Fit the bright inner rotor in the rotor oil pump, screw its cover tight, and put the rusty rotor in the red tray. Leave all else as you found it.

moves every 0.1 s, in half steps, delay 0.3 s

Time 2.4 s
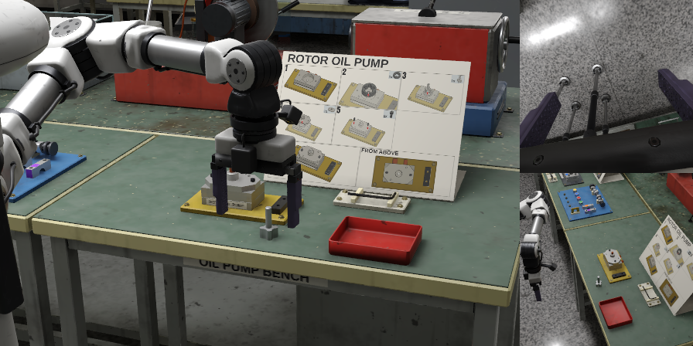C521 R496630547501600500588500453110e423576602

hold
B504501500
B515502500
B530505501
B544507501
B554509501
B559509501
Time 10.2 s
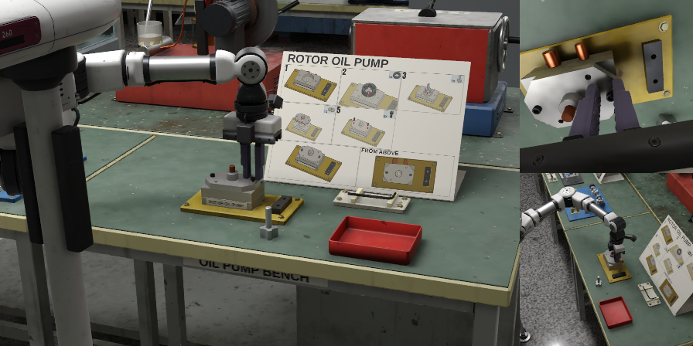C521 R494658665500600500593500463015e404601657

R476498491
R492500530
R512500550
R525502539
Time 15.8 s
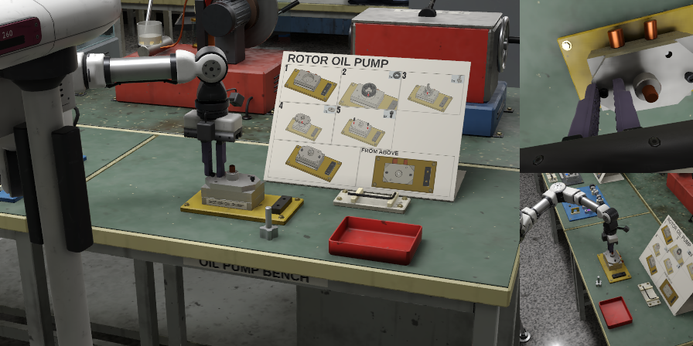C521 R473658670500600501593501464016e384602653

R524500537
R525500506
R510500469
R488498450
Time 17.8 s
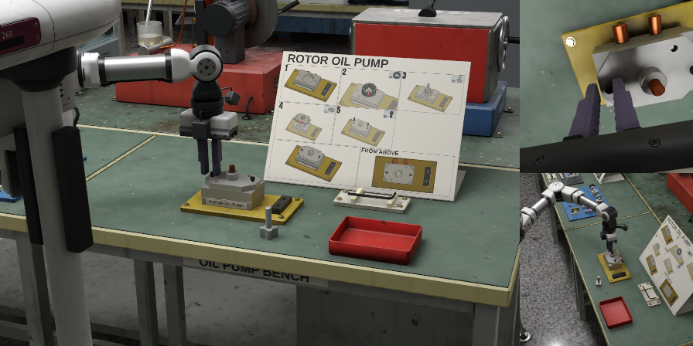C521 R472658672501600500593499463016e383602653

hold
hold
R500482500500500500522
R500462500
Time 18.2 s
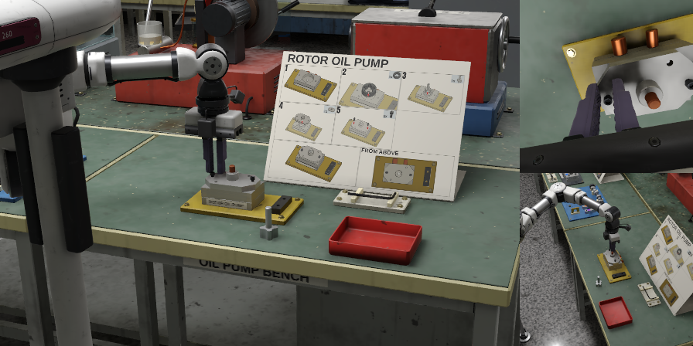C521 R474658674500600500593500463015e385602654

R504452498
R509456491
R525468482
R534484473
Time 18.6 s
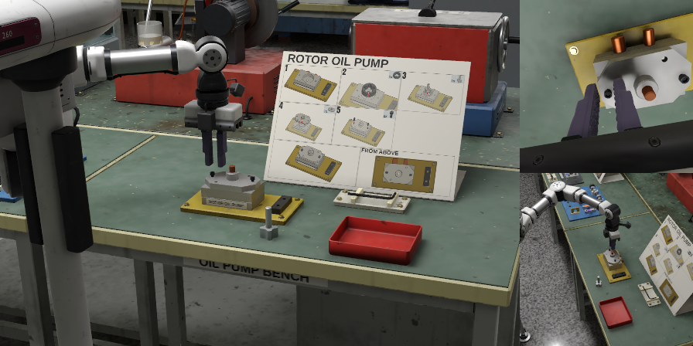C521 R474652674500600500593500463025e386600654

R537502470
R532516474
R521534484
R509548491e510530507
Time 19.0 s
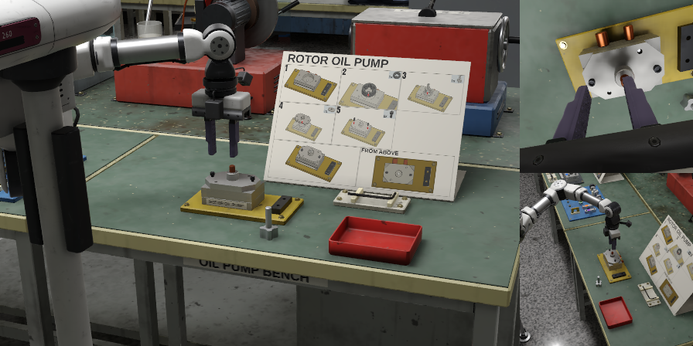C521 R479647670500600500593500463037e389596654

R503548496
R500536500
R498518501
hold
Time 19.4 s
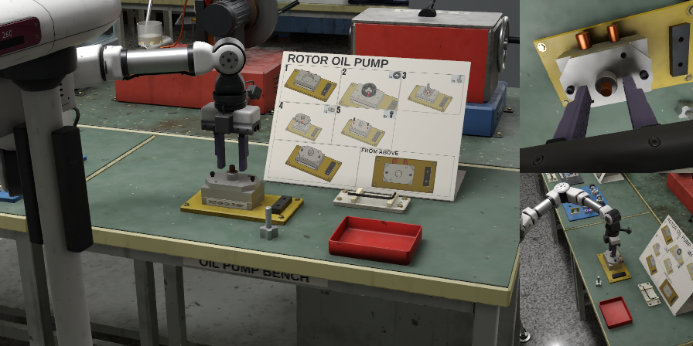C521 R483655666500600500593500463037e393599655

R500500500
R502500499500500500463
hold
R500500500
hold
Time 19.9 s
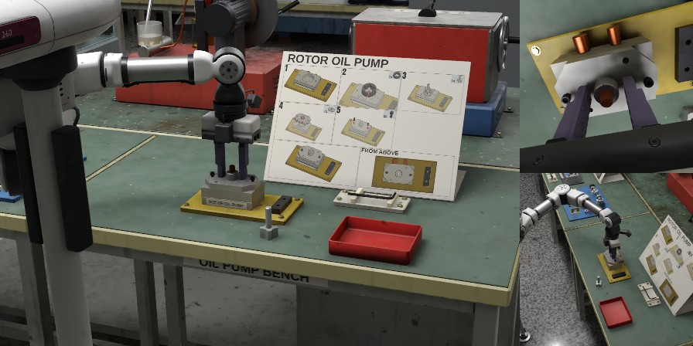C521 R483658667500600500593500463037e393602656

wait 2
R500496500
R500488500
R500486500
hold
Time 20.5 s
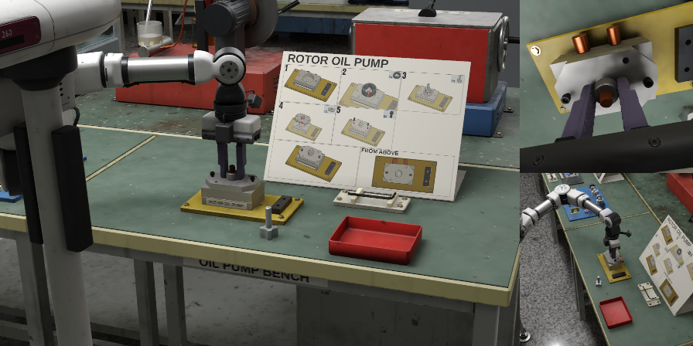C521 R483658667500600500593500463026e393602656

hold
hold
R500478500
R500458500
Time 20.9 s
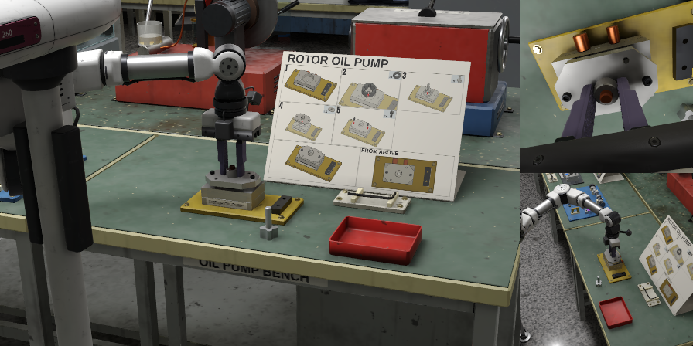C521 R483656666500600500593500463026e393601655

R500438500
R499434498
R493442494
R484458485
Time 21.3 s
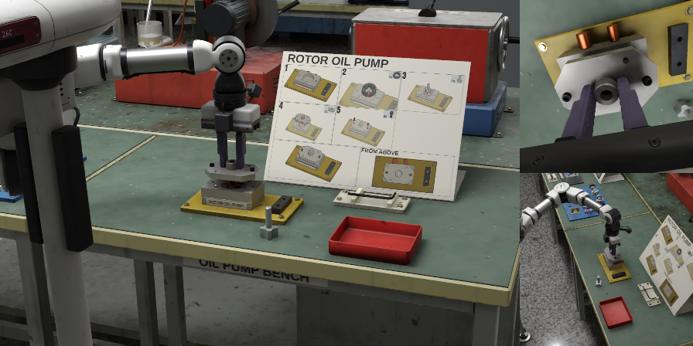C521 R483651666500600500593500463026e393599655

R468478469
R454496453
R438506438
R432510430
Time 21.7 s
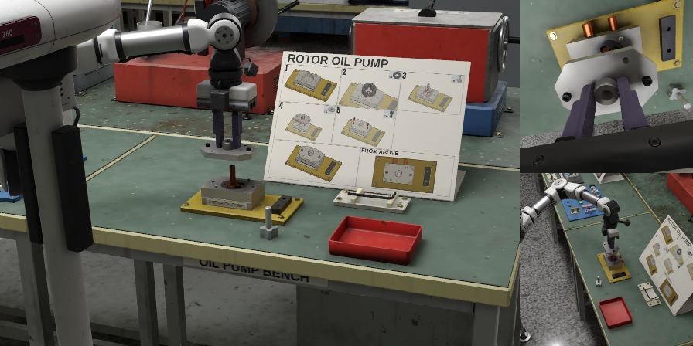C521 R481640664500600500593500463026e392593654

R436518435
R446530446
R463550464
R479568479
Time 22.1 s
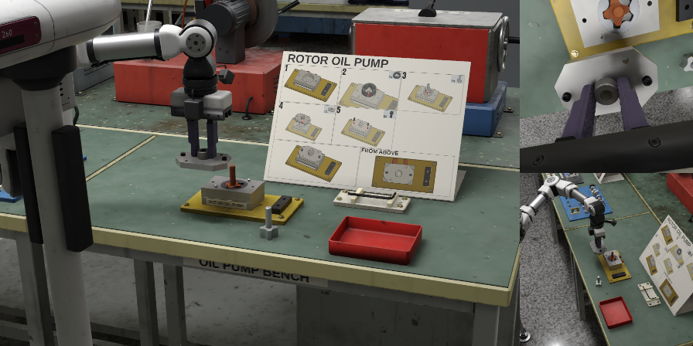C521 R468642651500600501593500463026e379593651

R490582489
R497588495
R499574498
R500552500
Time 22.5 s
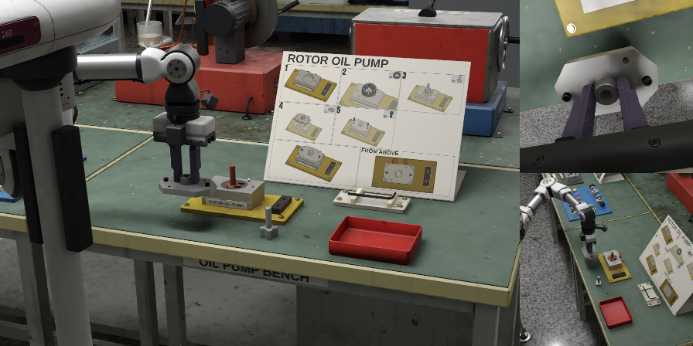C521 R461654645500600500593500463026e371598648

R500532500
R502524499500500500511
R502512499
R500504500
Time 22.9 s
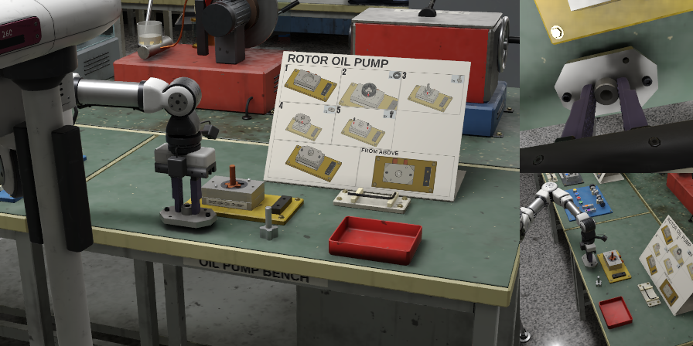C521 R461668644500600500593500463026e370606649

hold
hold
hold
hold
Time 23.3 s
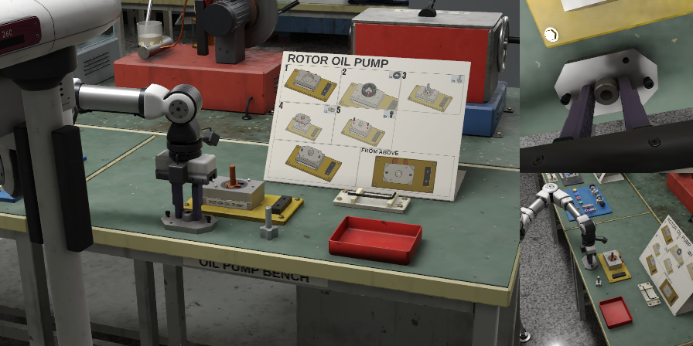C521 R461671644500600500593500463028e371607649

hold
R500478500
R500454500
R502428504
R506414508500500500493
R519418518
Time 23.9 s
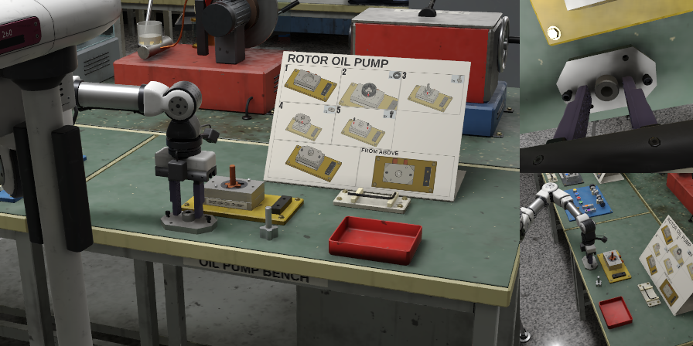C521 R461668644500600500593500463037e371607649

R531434530
R551456547
R563474559
R567490564
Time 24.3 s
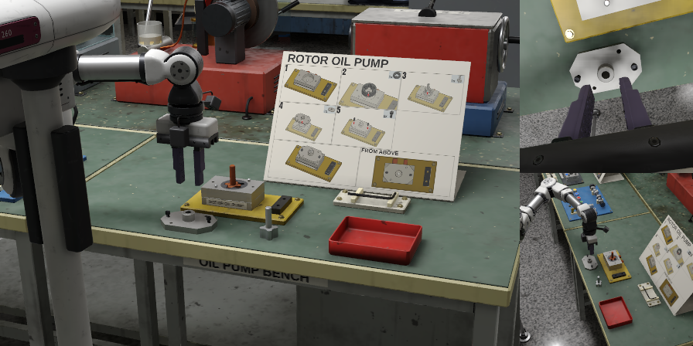C521 R464651647500600500593500463030e372598649

R564498561
R548502546
R531502530
R513502514
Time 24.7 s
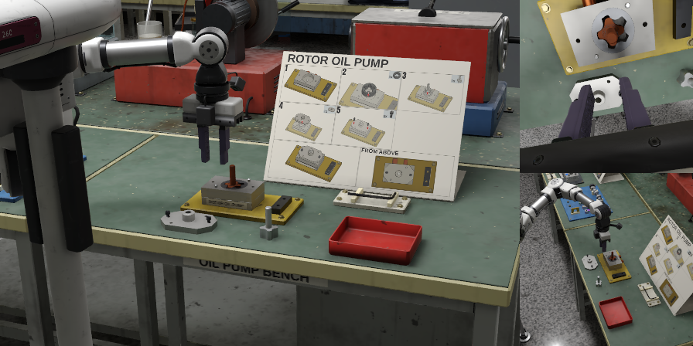C521 R475646657500600499593500463030e384595653

hold
hold
R500500500
R501502502
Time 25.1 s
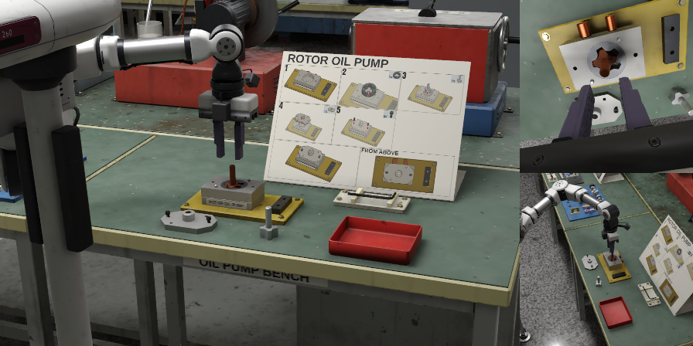C521 R482646664500600500593500463030e392596655

R503512505
R505524511
R505536511
R503544507
R502538504
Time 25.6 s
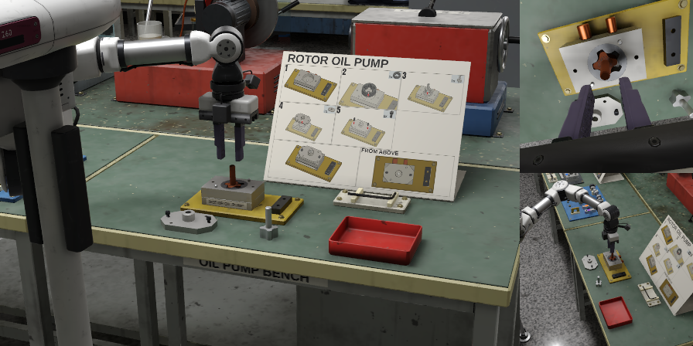C521 R482647665500600500593500463030e392596655

R501526502
R500514500
hold
hold
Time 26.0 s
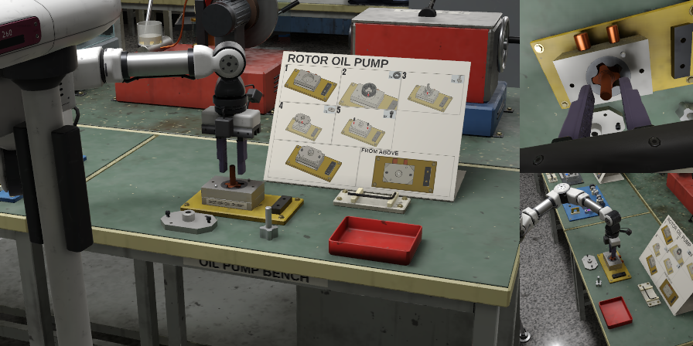C521 R483656666500600500593500463030e393600655

R500498500500500500470
hold
R500500500
hold
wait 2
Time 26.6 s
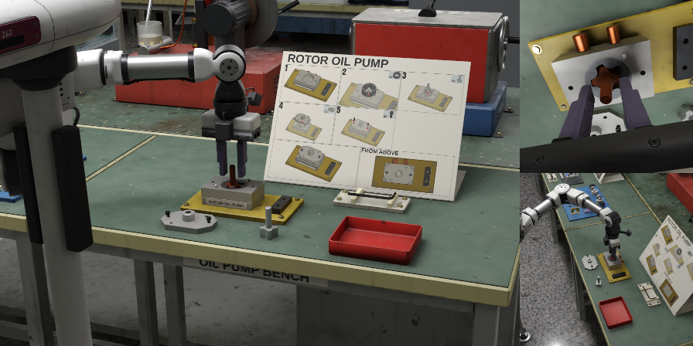C521 R483657666500600500593500463030e393601655

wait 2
R500484500
R500464500
R500448500500498500500
R502444499500496500500
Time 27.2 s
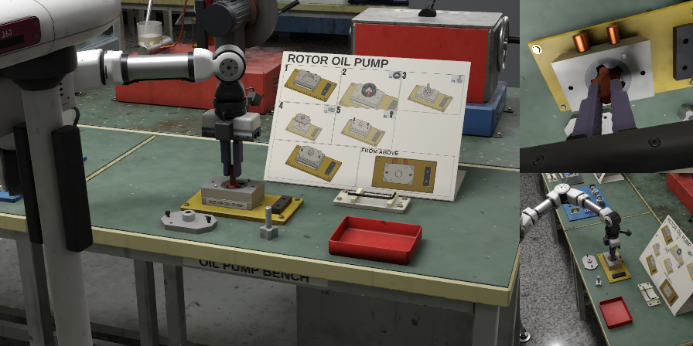C521 R483657666500600500593500463011e393601655

R511452490500496500500
R520468477500496500500
R537484456500492500500
R555496437500492500500
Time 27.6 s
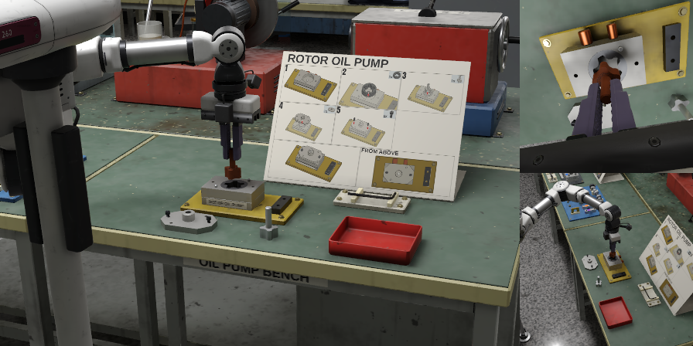C521 R483646666500600500594500465011e393596655

R568504424501490502500
R575506419500490500500
R575504414500490500500
R575504414500488500500
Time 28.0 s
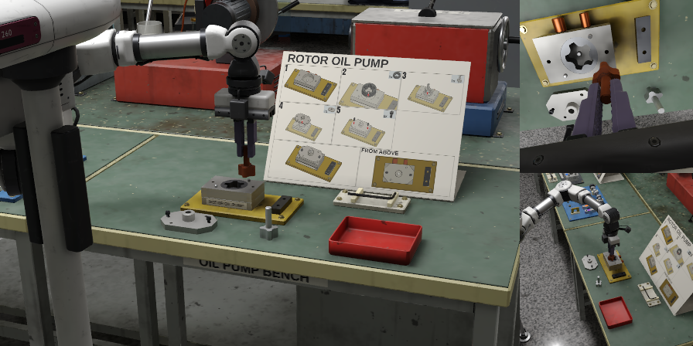C521 R492644656500600500595500470011e400593655

R575504414500488500500
R572506418500490500500
R561514432499492498500
R546526448499492498500
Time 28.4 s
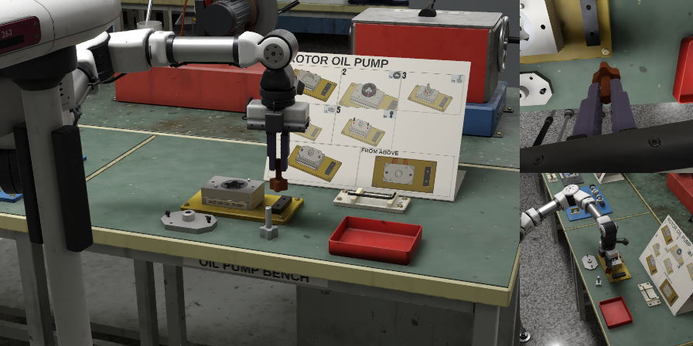C521 R508645638499600500598501478011e417591655

R527548468500492500500
R514564482500492500500
R506566493
R502554499500496500500
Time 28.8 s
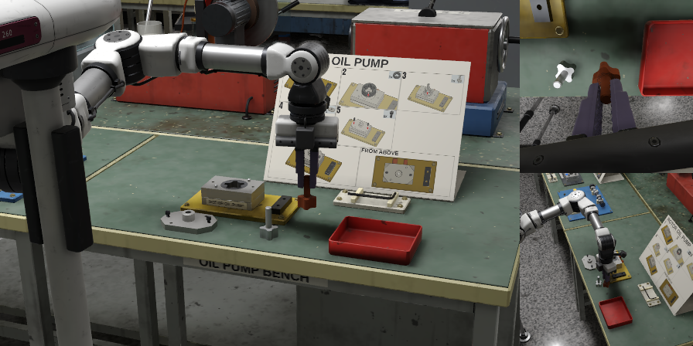C521 R519648625500600500599500484011e433592652

R500540500
R498528501502498499519
R500514500
hold
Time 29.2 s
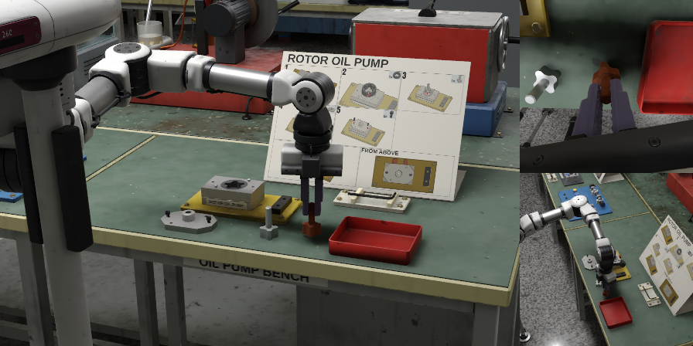C521 R521662623499600500599501488011e436597652

R500502500
hold
hold
hold
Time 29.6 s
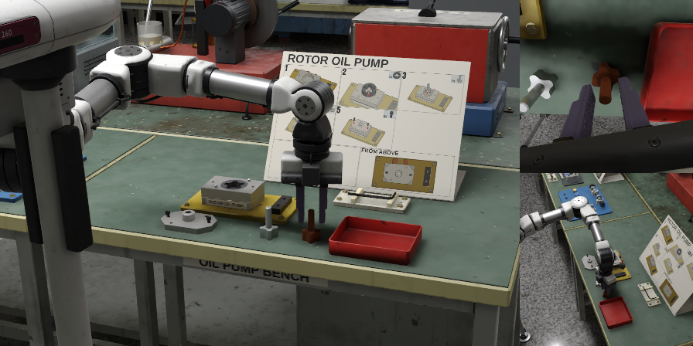C521 R521665623500600500599500489030e436599653

hold
R500480500500498500500
R498460501500494500500
R495444503500490500500
R486444502500490500500
R469456504500490500500
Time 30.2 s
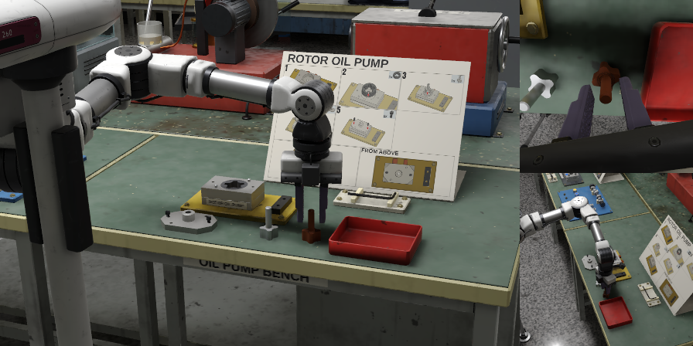C521 R521664623500600500599500489030e436598652

R450474506500490500500
R434490509498488501500e432496514
R425500510498488501500e427504514
R438504509500490500500
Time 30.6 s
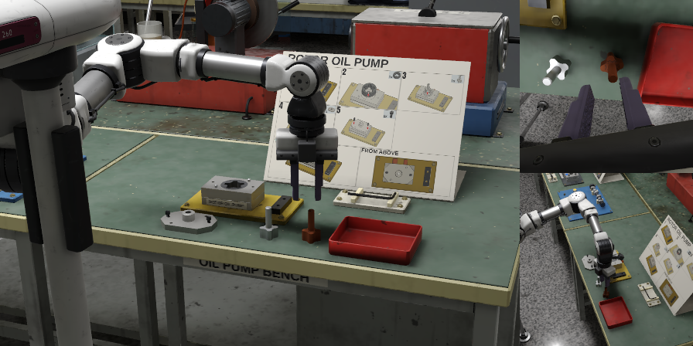C521 R518653624500600501600500496030e432593653

R459502506500492500500
R481502502
R494502501
hold
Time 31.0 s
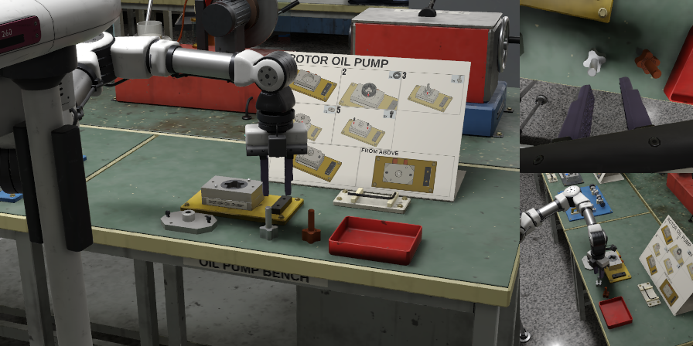C521 R504652626500600500600500504030e418592655

hold
R500514504
R498530510
R498546510
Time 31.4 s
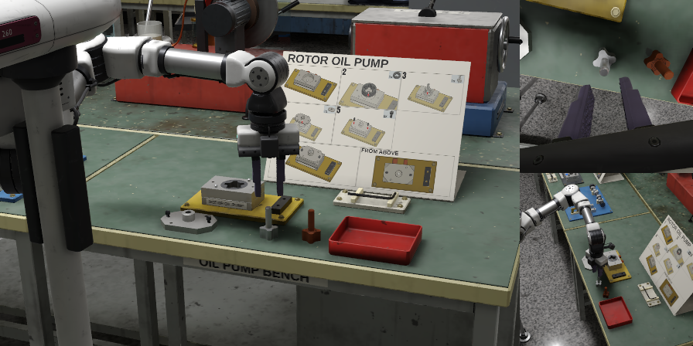C521 R501652626500600500600500506030e415592655

R499552507
R499544503
R500530500
R500514500
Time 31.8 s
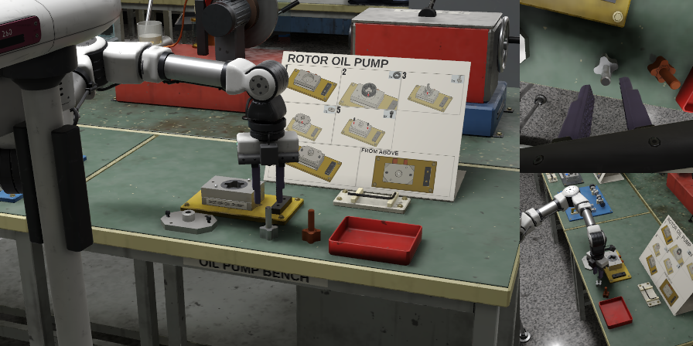C521 R501657627500600500600500506030e415595656

hold
R500500500
R500500500500500500470
hold
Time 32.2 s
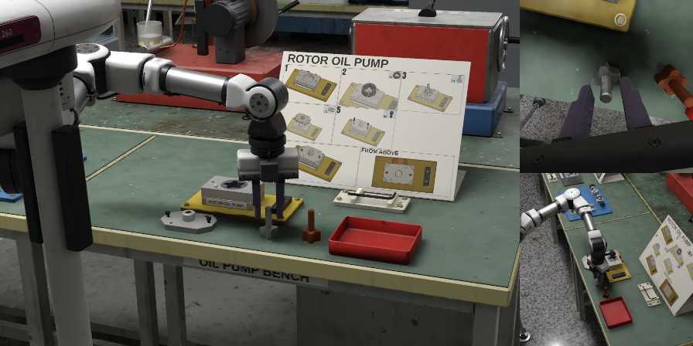C521 R501664628500600500600500506030e415598656

hold
hold
hold
hold
hold
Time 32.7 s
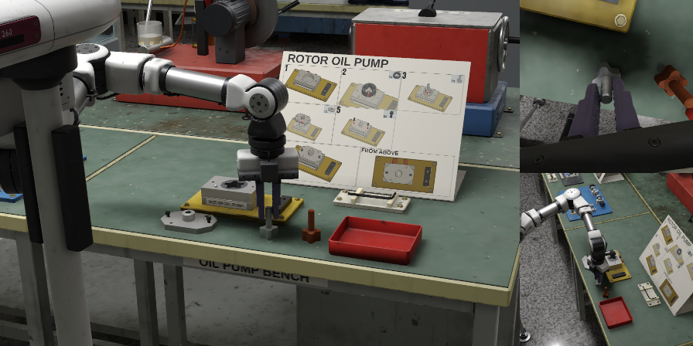C521 R501664628500600500600500506016e415598656

hold
R500478500
R500452500500502500500
R501424502500510500500
R500412504500518500500
R493420514500518500500
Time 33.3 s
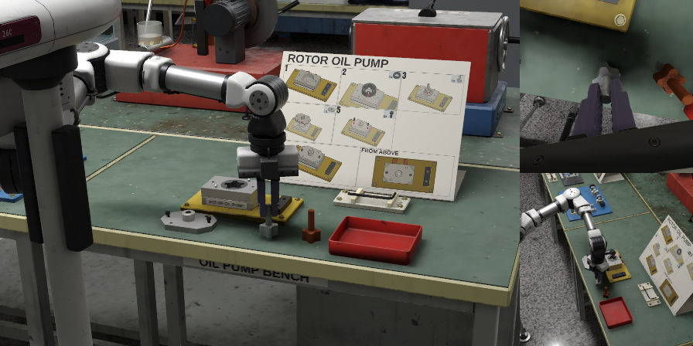C521 R501662628500600500600500506011e415598656

R486440531500516500500
R473464557500516500500
R465482576500518500500
R456494591500522500500
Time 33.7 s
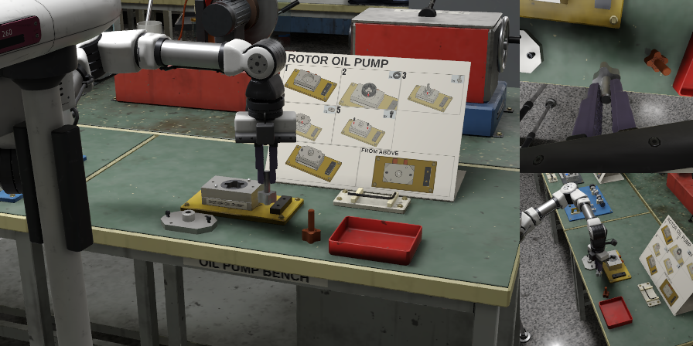C521 R500645630500600500600500495011e413590655

R453498599500524500500
R453500599500522500500
R457502593501520502500
R467512571501518502500
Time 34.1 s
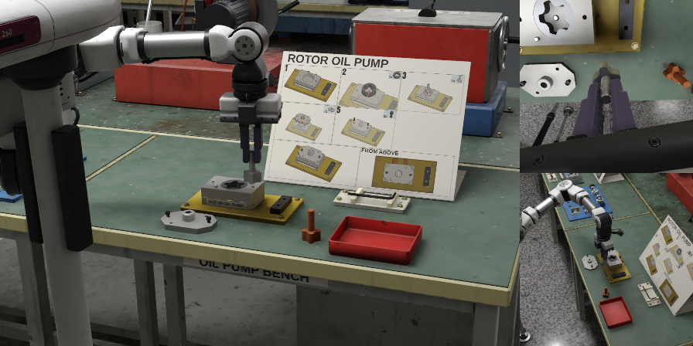C521 R492642646500600500598500480011e404591655

R476526549500516500500
R488534527502512499500
R494532511502508499500
R499520503
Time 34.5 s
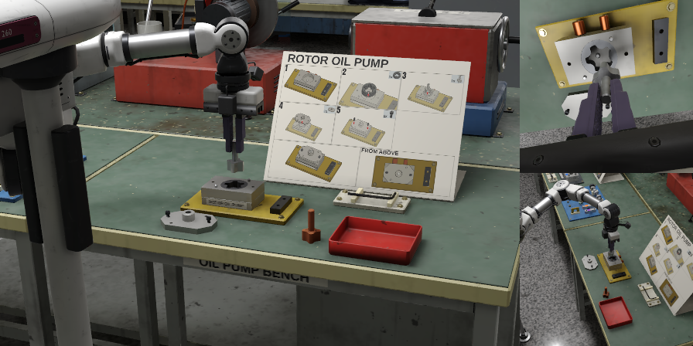C521 R485643663500600500595500468011e395594655

hold
R500500500
hold
hold
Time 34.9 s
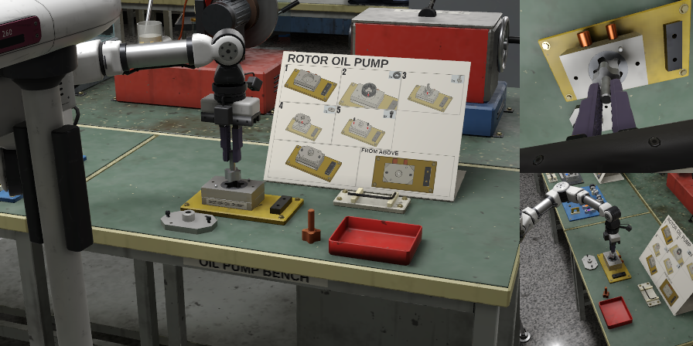C521 R483649666500600500592500462011e393598655

R500504500
R500508500
R500510500
R500510500
R499512498
R499512498
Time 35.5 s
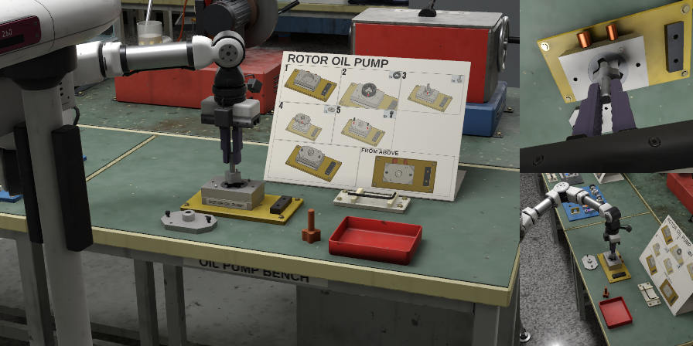C521 R483650666500600500592500462011e393598655

R500510500
R500510500
R500510500
R500510500
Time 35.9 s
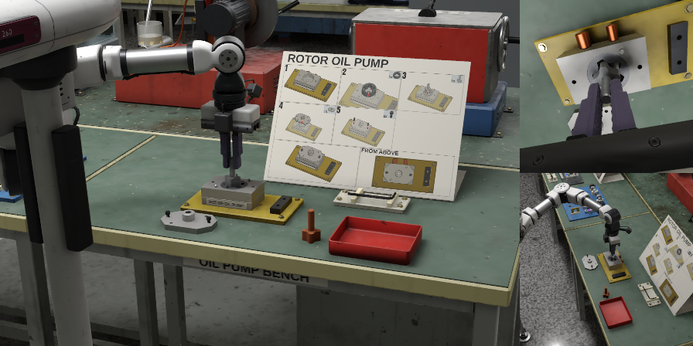C521 R483652666500600500592500462011e393600655

R500510500
R500512500
R500512500
R500510500
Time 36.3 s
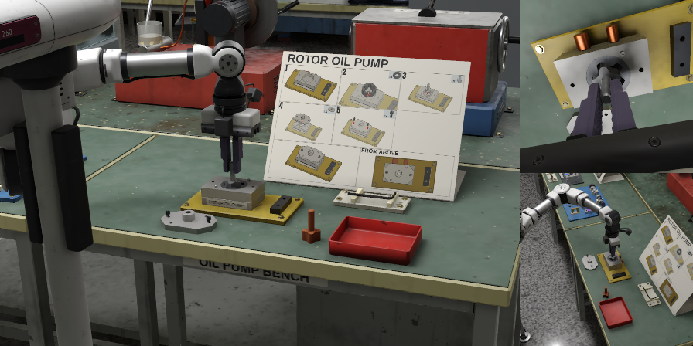C521 R483655666500600500592500462011e393601655

R500506500500502500500
hold
hold
R500500500
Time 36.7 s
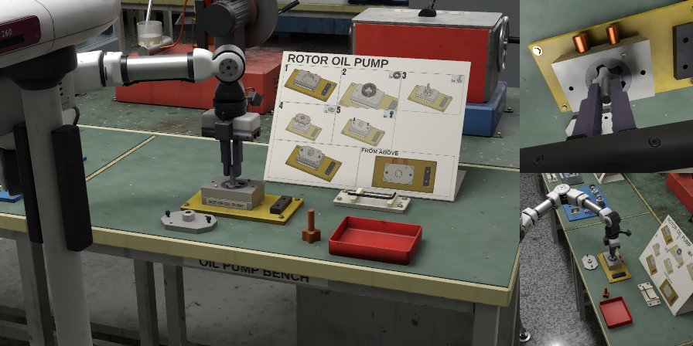C521 R483657666500600500592500462011e393602656

hold
hold
hold
R500500500500500500526
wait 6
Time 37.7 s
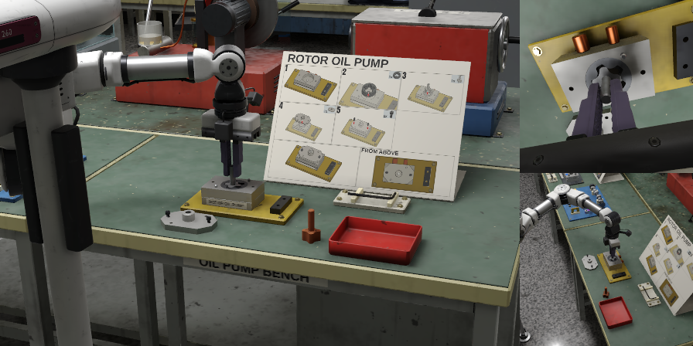C521 R483657666500600500592500461011e393602656

hold
hold
R499488498
R496472495
R488464488500498500500
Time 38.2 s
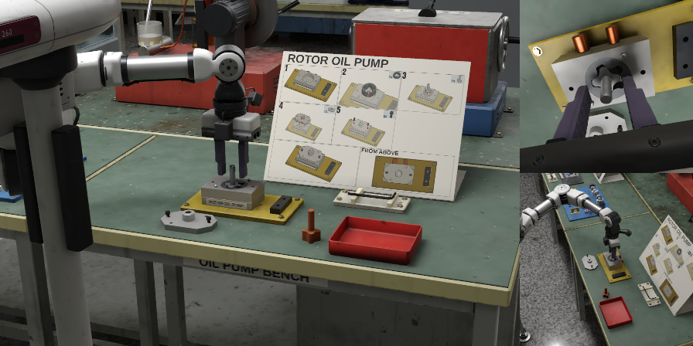C521 R483657666500600500592500461037e393602656

R481464478
R466476461
R451490448
R439498436
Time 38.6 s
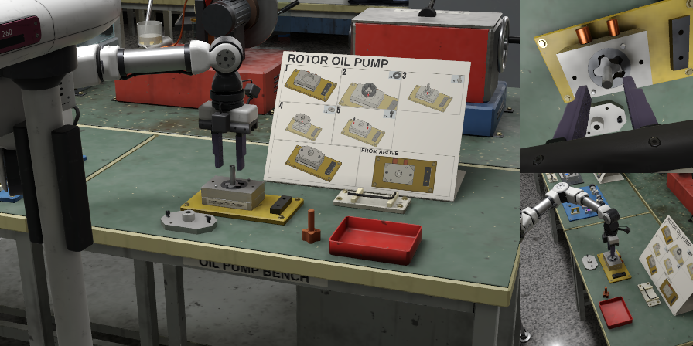C521 R481651665500600500592500462037e392599655

R436500428498498501500
R441506435
R451514446
R466530461
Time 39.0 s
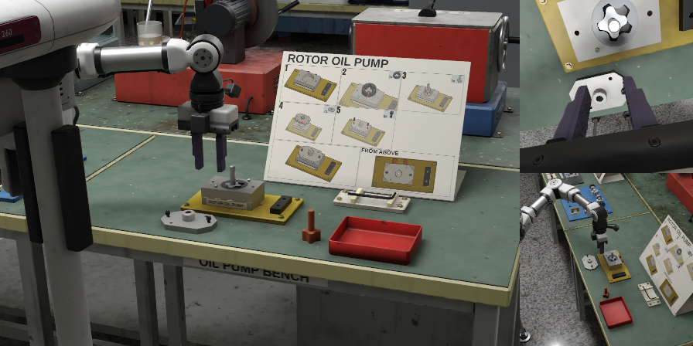C521 R471649653500600501593500462037e382597652

R480544476
R490546489500498500500
R496538495
R499522498
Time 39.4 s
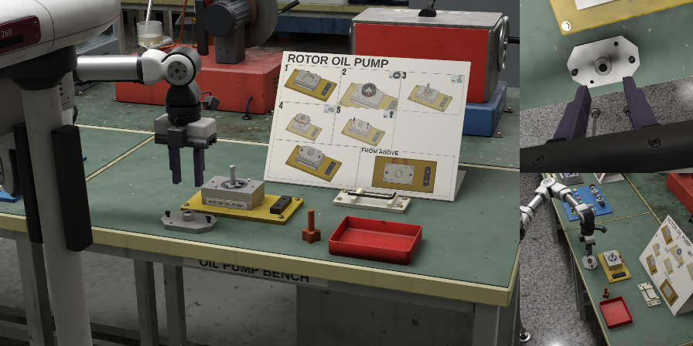C521 R461654643500600500593500463037e371598648

hold
hold
hold
R501512506
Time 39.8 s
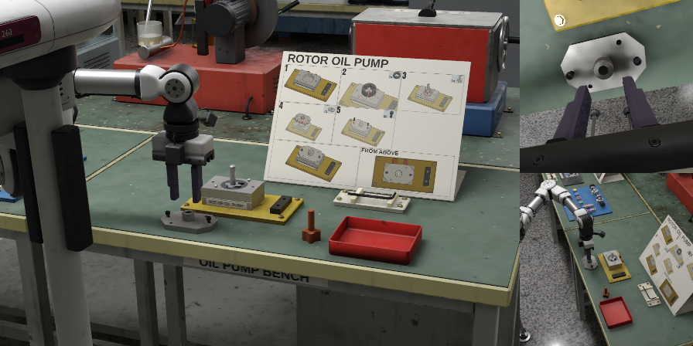C521 R461660642500600500593500464037e370602648

R502526510
R503538512
R502542510500502500500
R500536504
R500526500
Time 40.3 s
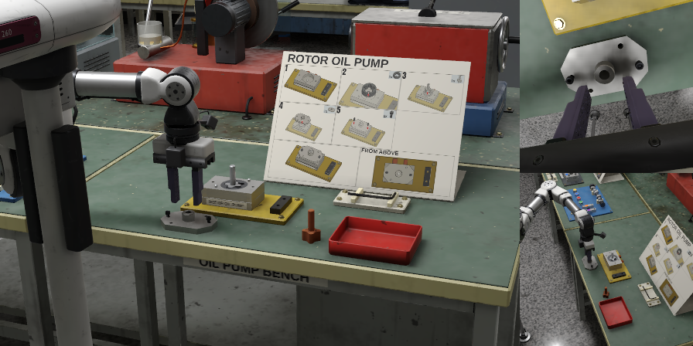C521 R461663643500600500593500464037e370604648

R500514500
hold
hold
R500498500500500500463
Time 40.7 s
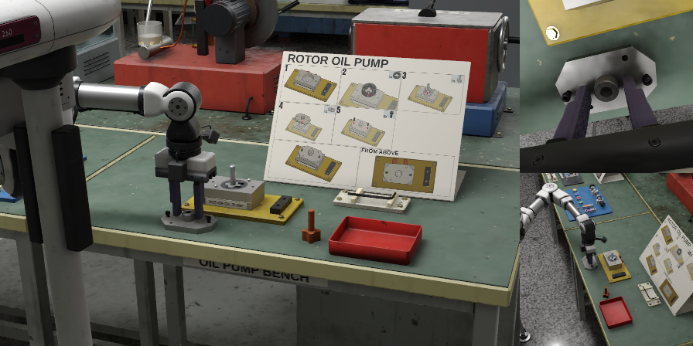C521 R461670644500600500593500463037e371607649

hold
R500500500
hold
hold
